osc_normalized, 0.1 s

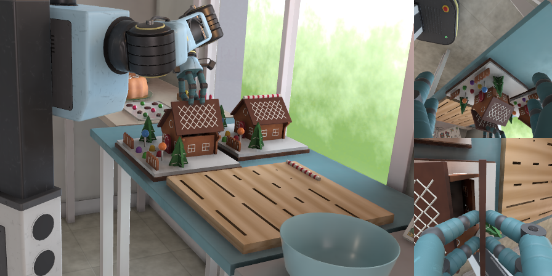R 505 -65 1002, -24 -43 -87, -44 -75 50, 2, tips 19 -9 130, 19 9 130, -19 8 131, -19 -10 131. L 384 309 1044, 11 -43 -90, 97 23 1, 112, tips 19 66 131, 19 -66 131, -19 -66 131, -19 66 131. Base. Camera -783 -903 1352, 82 50 -29, 54 -84 6

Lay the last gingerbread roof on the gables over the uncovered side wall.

[-0.002, -0.008, -0.001, 0.000, 0.000, 0.000, 1.00, 0.000, 0.000, 0.000, 0.000, 0.000, 0.000, 0.000, 0.000, 0.000, 0.000, 0.000, 0.000, 0.000, 0.000, 0.000, 0.000, 0.000, 0.000, -1.00, 0.000, 0.000, 0.000, 0.000, 0.000, 0.000, 0.000, 0.000, 0.000, 0.000, 0.000, 0.000, 0.000, 0.000, 0.000]
